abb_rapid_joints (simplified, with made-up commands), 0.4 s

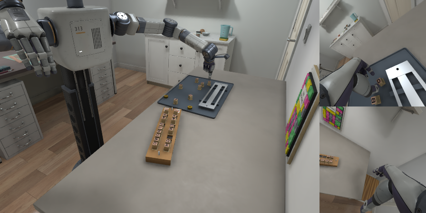R joints 98 74 -63 120 -97 93 -137, 469 -328 1261, 0 0 -100, 100 0 0, 96, tips 15 -12 123, 21 106 124, 4 106 125, -13 107 122, -28 104 102. L joints 55 78 -73 78 53 -89 120, 422 679 929, 0 0 -100, 42 -91 0, 16, tips 16 -25 124, 15 -68 125, 6 -44 74, -10 -40 66, -21 -39 60. Torso joints 771. Base. Camera 1046 -487 1434, -59 63 -50, 73 69 1
T_ROB_R: MoveAbsJ [98.5,74.3,-63.1,119.5,-96.8,93.0,-136.7], v10, fine, tool0;
T_ROB_R: g_MoveTo 96.0;
T_ROB_R: Set_thumb [14.9,-12.0,123.1];
T_ROB_R: Set_index [21.1,105.6,124.2];
T_ROB_R: Set_middle [3.9,106.3,125.3];
T_ROB_R: Set_ring [-12.5,106.7,121.6];
T_ROB_R: Set_little [-28.1,104.4,102.2];
T_ROB_L: MoveAbsJ [55.2,77.8,-72.8,77.5,53.3,-89.0,119.5], v10, fine, tool0;
T_ROB_L: g_MoveTo 16.1;
T_ROB_L: Set_thumb [15.5,-25.0,124.3];
T_ROB_L: Set_index [15.2,-68.4,125.4];
T_ROB_L: Set_middle [6.2,-43.8,74.1];
T_ROB_L: Set_ring [-9.9,-40.4,66.1];
T_ROB_L: Set_little [-21.4,-38.7,59.5];
Set_torso [770.8];
Set_base [0.0,0.0,0.0];

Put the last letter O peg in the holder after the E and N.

T_ROB_L: MoveAbsJ [54.5,76.8,-73.0,76.3,53.0,-88.5,120.0], v30, fine, tool0;
T_ROB_L: g_MoveTo 16.2;
T_ROB_L: Set_thumb [15.4,-25.0,124.3];
T_ROB_L: Set_index [15.1,-68.1,125.4];
T_ROB_L: Set_middle [6.1,-44.2,74.4];
T_ROB_L: Set_ring [-9.9,-40.1,65.4];
T_ROB_L: Set_little [-21.2,-38.7,59.5];
Set_base [0.0,-0.1,0.0];
